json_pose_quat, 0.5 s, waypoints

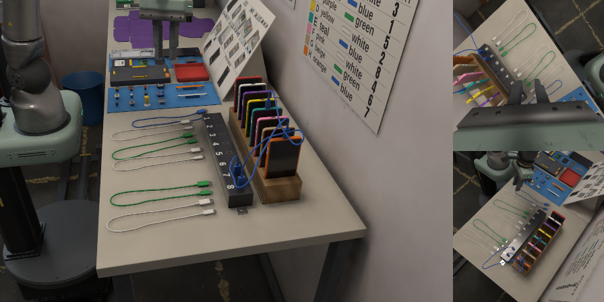R 406 -268 259, -9 -26 -96, -85 53 -6, 25. Base. Camera 335 -1147 621, 20 78 -59, 97 -22 4
{"arm": {"position": [0.406, -0.268, 0.259], "rotation": [0.103, 0.477, -0.868, 0.094], "gripper": 0.025}, "base": [0.000, 0.000, 0.000]}

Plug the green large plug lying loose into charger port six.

{"arm": {"position": [0.414, -0.250, 0.188], "rotation": [-0.081, 0.336, -0.938, 0.021]}}
